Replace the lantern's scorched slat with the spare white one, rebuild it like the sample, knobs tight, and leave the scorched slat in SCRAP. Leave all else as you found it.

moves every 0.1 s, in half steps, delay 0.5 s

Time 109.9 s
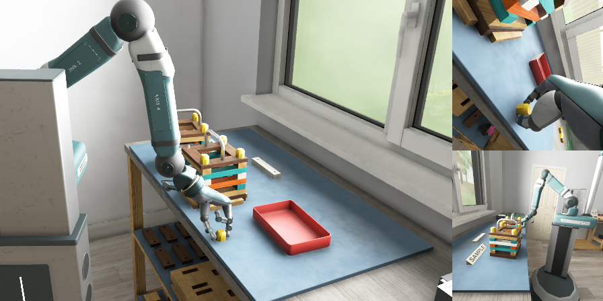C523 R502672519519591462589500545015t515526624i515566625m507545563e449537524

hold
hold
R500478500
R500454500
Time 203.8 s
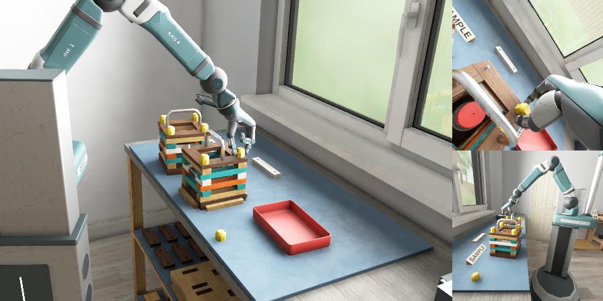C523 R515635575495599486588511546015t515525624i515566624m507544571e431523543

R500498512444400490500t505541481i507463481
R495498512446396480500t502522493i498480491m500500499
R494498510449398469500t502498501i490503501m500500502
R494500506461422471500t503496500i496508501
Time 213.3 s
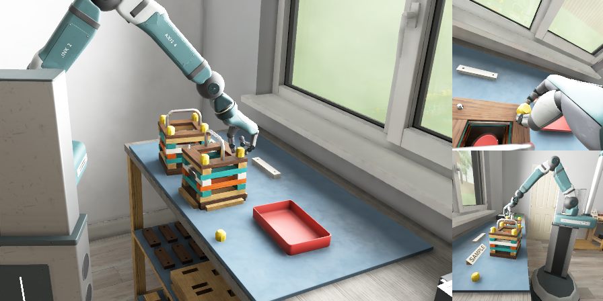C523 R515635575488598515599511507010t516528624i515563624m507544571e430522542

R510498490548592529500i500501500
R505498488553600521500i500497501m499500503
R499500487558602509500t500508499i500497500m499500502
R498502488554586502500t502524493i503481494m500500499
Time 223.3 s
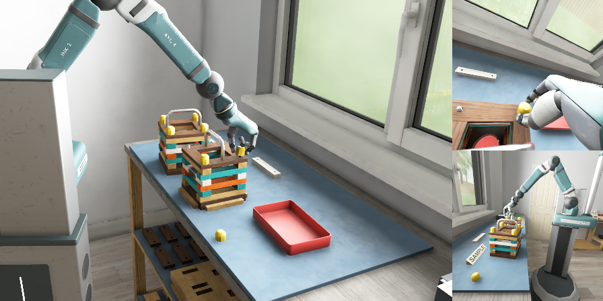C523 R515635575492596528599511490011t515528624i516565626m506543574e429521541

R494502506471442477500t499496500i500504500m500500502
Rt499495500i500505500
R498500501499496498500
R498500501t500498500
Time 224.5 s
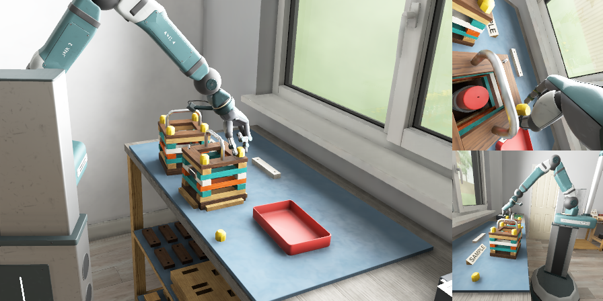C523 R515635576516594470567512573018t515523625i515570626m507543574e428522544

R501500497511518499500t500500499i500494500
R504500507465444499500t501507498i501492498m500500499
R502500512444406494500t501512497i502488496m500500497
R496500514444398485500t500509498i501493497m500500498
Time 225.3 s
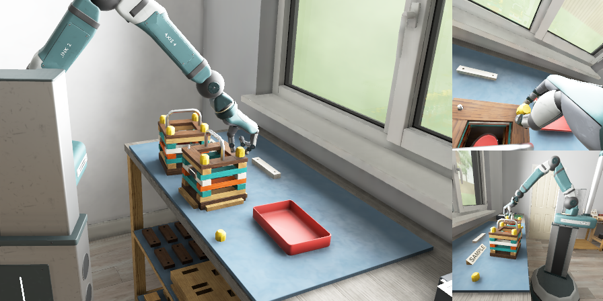C523 R515635575488598515599511507013t516526625i515564626m507543574e430522542

R509498491548594529500t499494500i500506499
R505500488553602521500t499507500i500492499
R499500487558600509500t500513500i500493500
R498500488553586501500i500494500
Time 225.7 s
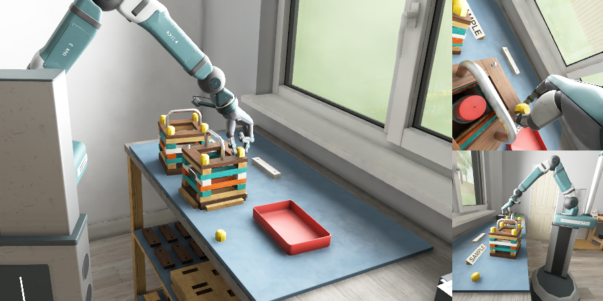C523 R515635575510596473573511567013t517526625i515566626m507543573e429522544

R501500497512518500500t500502499i500497499
R504500507464444501500t501507498i501489497m500500499
R502500512444406494500t502513496i503483495m500500497
R498500513444398485500t500513496i502486496m500500498
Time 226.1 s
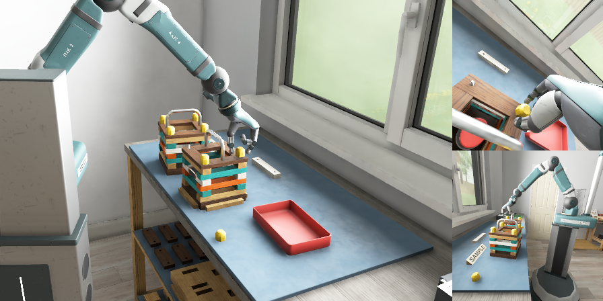C523 R515635575487599504597512521020t515521625i515569626m507543574e430522542

R492500511447398474500t499505499i501497499m500500501
R490502510452406467500t496499500i500503500
R490502508471440477500t496497500i500505500
Rt497495500i500506500
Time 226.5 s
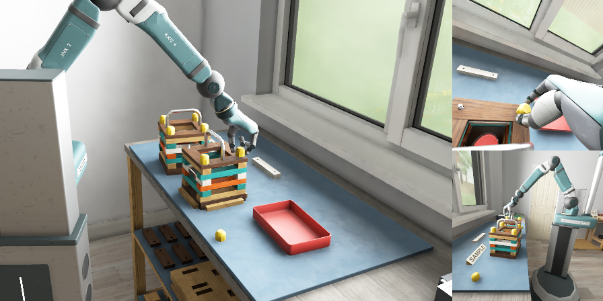C523 R515635575488598514599511507012t516527625i515565626m507543574e430522542

Rt498496500i500506500
R501500502500500500500t499499500i500503500
Ri499500500
R500500500504506503500i500499500
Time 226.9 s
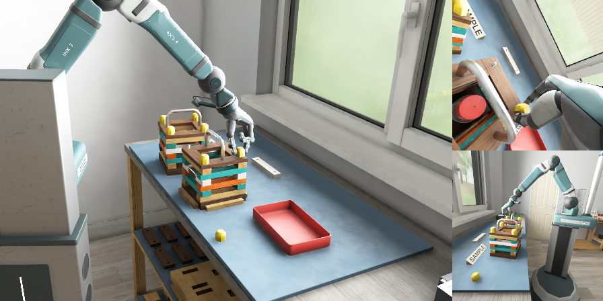C523 R515635576511596473572511569013t518526625i515565626m507543574e429522544

R505498497520542516500t500501500
R510496492540578531500
R508498489550598529500
R505500488553602521500t500507500i500493500
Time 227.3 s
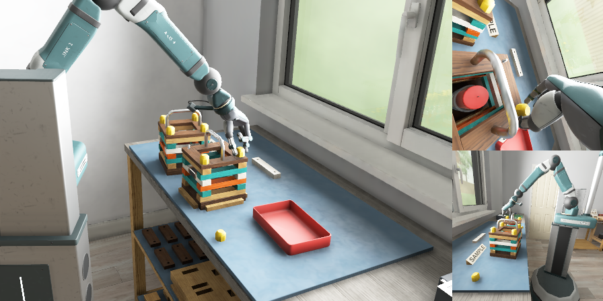C523 R515635576517594470566512575020t515522625i515571626m507543574e428522544

R499500487558600509500i501489500
R497500486554586502500t500507500i500494500
R500500496512518500500t500503499
R504500507463442500500t501508497i501491497m499500499
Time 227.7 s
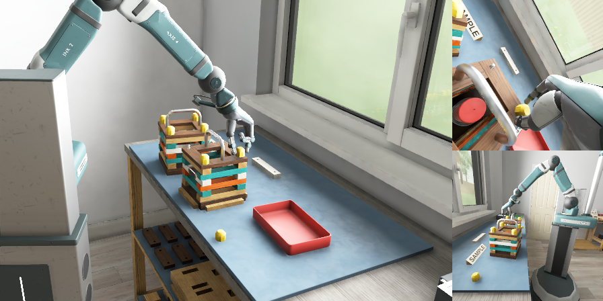C523 R515634576499598482584511554019t515523625i515571626m507543574e430522544

R502500512444406494500t501514496i502484495m500500497
R498500513444398485500t500513496i502487496m500500498
R491500509447398474500t498505500i500497500m501500500
R490500508456412469500t496498501i500503501m500500502
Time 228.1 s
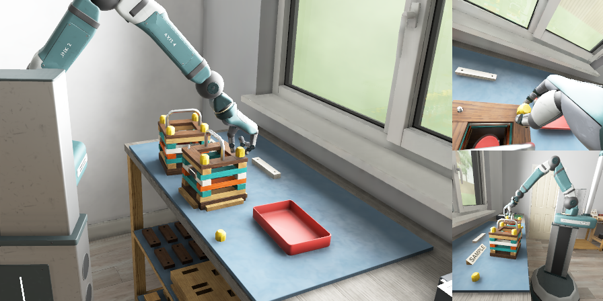C523 R515634575492596528599511490012t515527625i516565626m507543574e429521541

R497500504492482493500t495496500i500505500
R507498496528556521500t497495500i500506500
R510498492548594529500t498495499i500506499
R506500490554602520500t498509499i500493499
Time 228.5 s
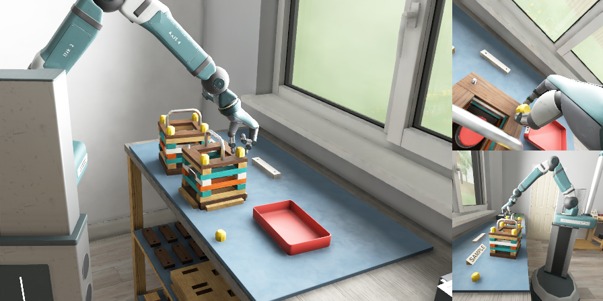C523 R515635576492599490590511541011t520528625i515563625m507544572e430523543

R499500487558600509500t499509499i500492499
R497500486552586503500t500507500i500494500
R501500497512518500500t501502499i500499500
R504500507465444499500t501508498i501492498m500500499
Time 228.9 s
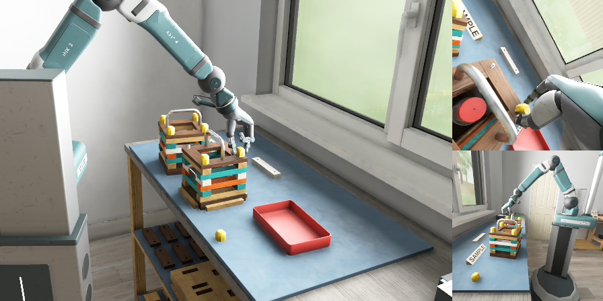C523 R515634575499598481583511554017t517524625i515568626m507544574e430522544

R502500512444406494500t501514496i502486496m500500497
R498500513444398485500i502488497m500500498
R492500511447398474500t499504499i501498499m500500501
R490502510452404467500t497498500i500503500
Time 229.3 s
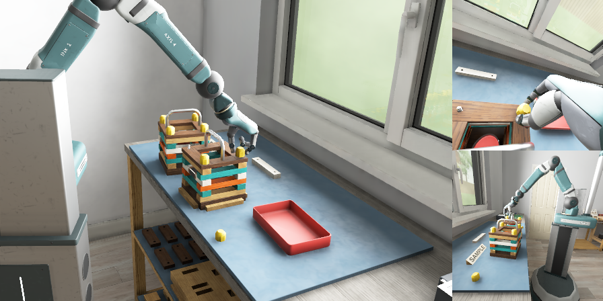C523 R515634575492596527599511490013t514527625i515566626m507544574e429521541

R491502509470440478500t496496500i500505500
R497500504489478492500t498495500i500505500
Rt499497500
Ri500503500
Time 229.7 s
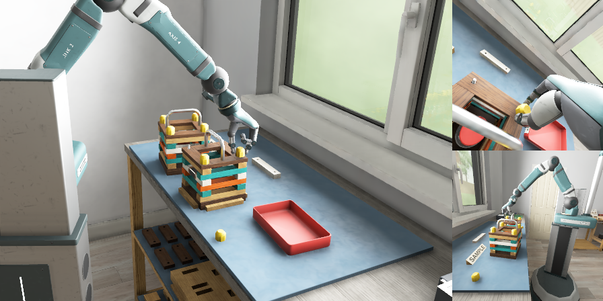C523 R515635575492599490591511541011t519527625i515564625m507544572e430523543

R500500500504508503500t500501500i500501500
R505498497520542516500
R510496492539578529500i500499500
R508498489550598529500
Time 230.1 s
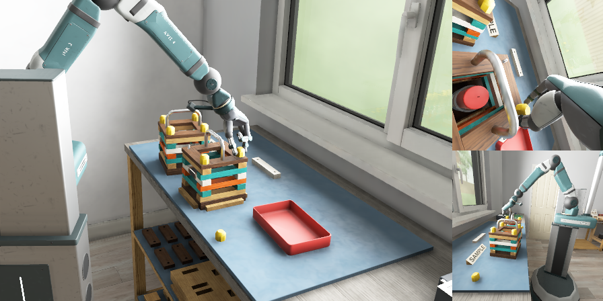C523 R515635576517594469565512575018t516523625i515569625m507544574e428522544

R505500488553602521500t500506500i500495500
R501500486558600509500t499506500i500489500
R498502488554586502500t499506500
R501500497512518500500t500503499i500500499
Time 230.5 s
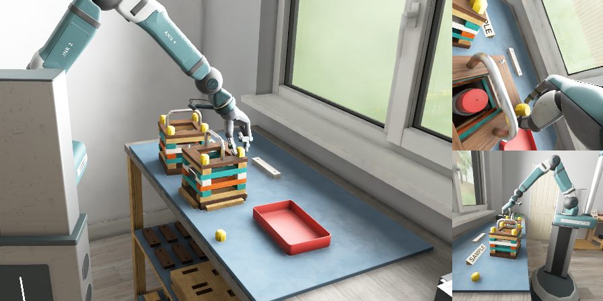C523 R515634576509596474574511567019t516523625i515571625m507544574e429522544

R503500505463444500500t501509497i501495497m500500498
R501500511444406494500t502513496i502491496m500500497
R498500513444398485500t500508498i501495499m500500498
R492500511447398474500t498502500i500499500m500500501
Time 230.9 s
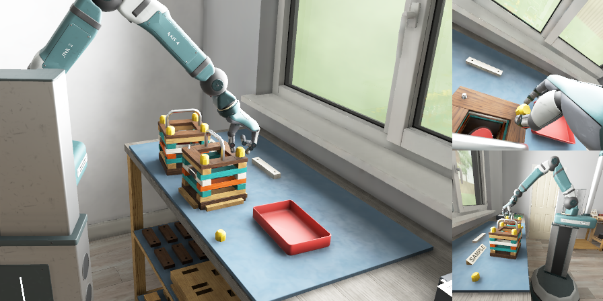C523 R515634575488598517599511504014t515526625i515566626m507544574e430522542

R491500509456412469500t496497501i499502501m500500502
R498500505492480493500t497496500i500504500
R507498496528556521500t499496500m500500501
R509498491548594529500
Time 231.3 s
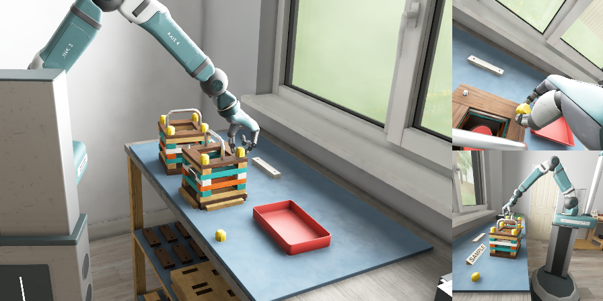C523 R515635575488599502596511524012t517527624i516564624m507544572e430523542

R505498488554602520500t499507499i500495500m499500501
R499500487558600509500t499507500i500491501
R498502488554586502500t499507500
R501500497512518500500t500502500i500499500
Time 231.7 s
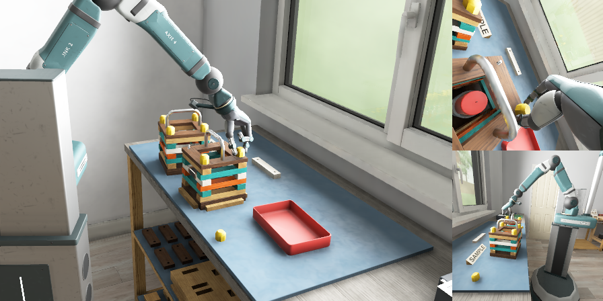C523 R515634576508596475575511566016t516524625i515567625m507544573e429522544

R502500508464444501500t502508498i501494497m500500499
R502500512444406494500t502515496i502487495m500500497
R498500513444398485500t501513496i502488496m500500498
R492500511447398474500t498504499i500498500m500499500
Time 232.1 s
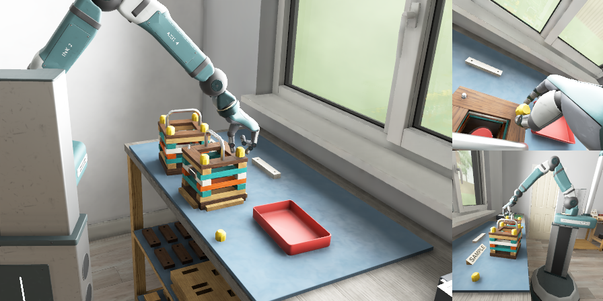C523 R515634575489598517599511504013t515526625i515565626m506544574e430522542

R490502510452406467500t495498500i500503501m500500502
R492502507471440477500t495496501i500504501
R497500504489478492500t497494500i500506500
Rt498495500i499506500
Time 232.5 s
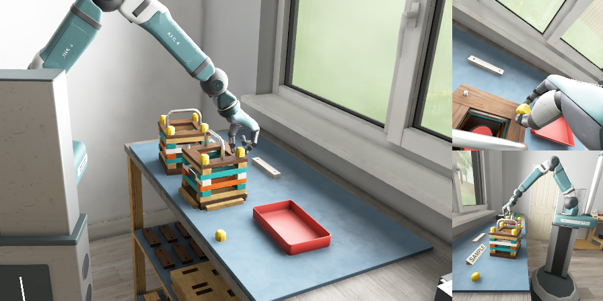C523 R515635575488599502596511524012t517527625i516563625m506544573e430523543

R499500503500500500500t499499499i500503499
Rt500502499
Rt500501500i500501500
hold
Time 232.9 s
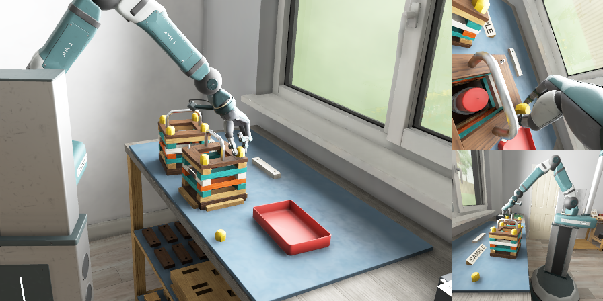C523 R515635576516594470567512574015t516525625i516566626m506544574e429522544

R500500500503504501500
R503498496513524507500
R504498495524544514500
R506500494528554519500
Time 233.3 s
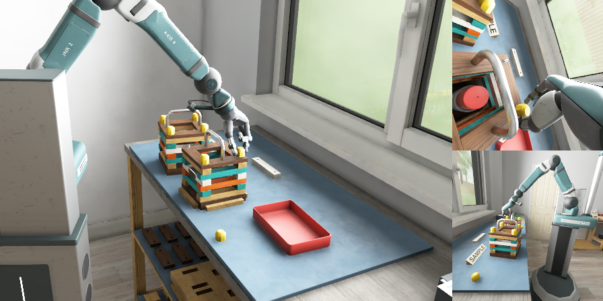C523 R515635576517594469565512575020t515522624i516571625m506544574e428522544

R506500494528558519500
R505500493528558519500
R503500494527554515500t500508500i500492500
R503500496516534509500t500503499i500496499
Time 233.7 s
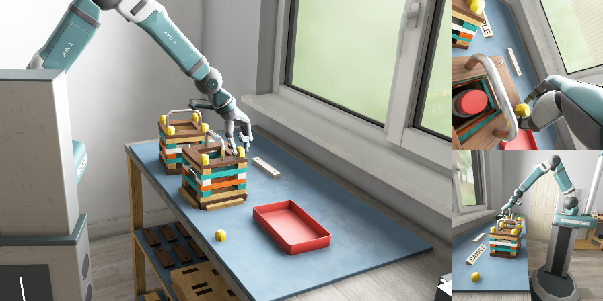C523 R515634576510596474573510567021t515522625i515572626m506544574e429522544

Rt500508498i500493498m500500499
Rt500501500i500494500m500499500
Rt500499500i500497500
R502500499500500500500t500501500i500502500m500500501
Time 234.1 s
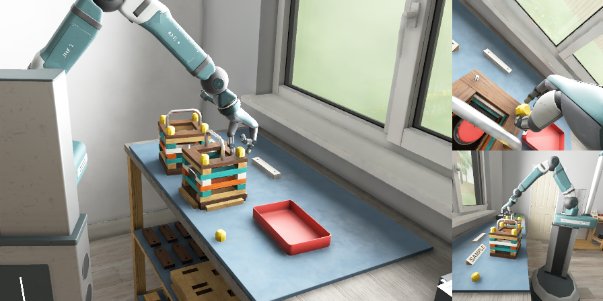C523 R515635575490599495594511533021t515522625i515572626m506544574e430523543

Rt500506499i500499499m500500499
Rt501510498i501494498m500500497
Rt501511497i501492498
Rt501512497i501491498m500500497
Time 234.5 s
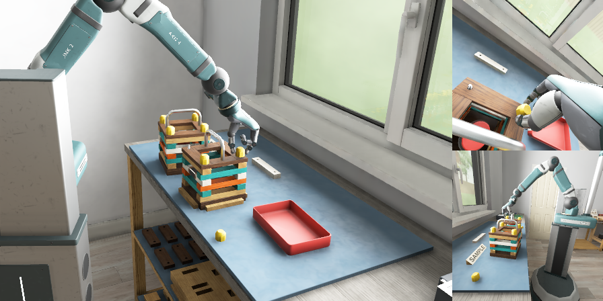C523 R515635575487599501596512524014t515525625i515565625m506543574e431523543

Ri501492498m500500497
Rm500500497
Rm500500497
R500498500m500500497
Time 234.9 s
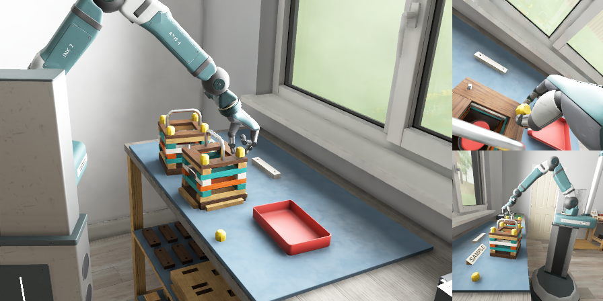C523 R515635575487599502596512524013t515526624i516564625m506543572e431523543

R500496500
R500494500m500500497
R500492500
hold
Rt500510498m500501498
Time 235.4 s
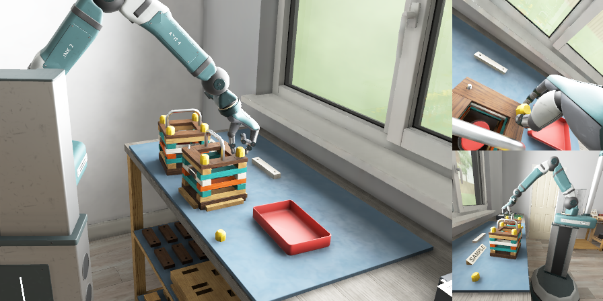C523 R515635575487599501596512524012t515526624i516564625m506543568e431523543

hold
R500500500
hold
hold
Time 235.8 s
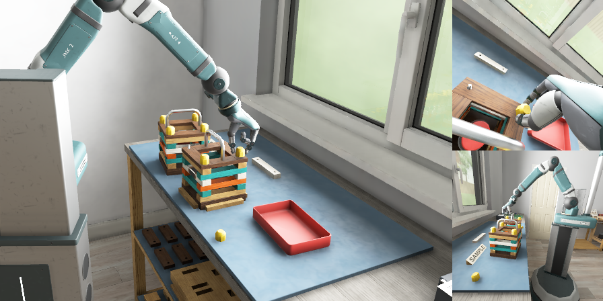C523 R515634575487599501596512524012t516527624i516564625m506543565e430523542

hold
R502502499
hold
hold
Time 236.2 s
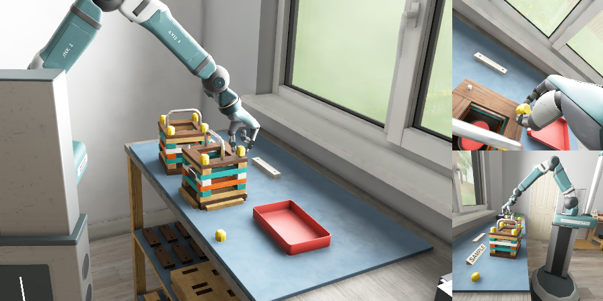C523 R515634575487599501596512524012t515527624i516564625m506544563e430522542

hold
R500480500
R502464495
R511472474500506500500
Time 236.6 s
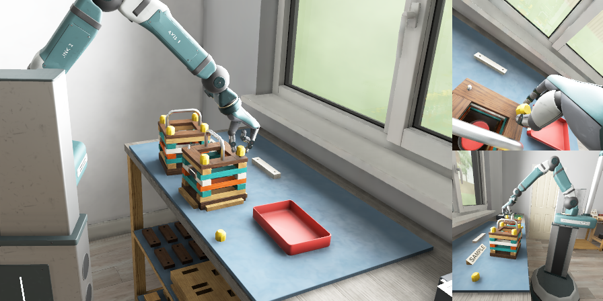C523 R515634575487599501596512524012t515527624i516564625m506544563e430522542

R519494451500512500500
R524520432500514500500
R526538418500516500500
R524546411500518500500
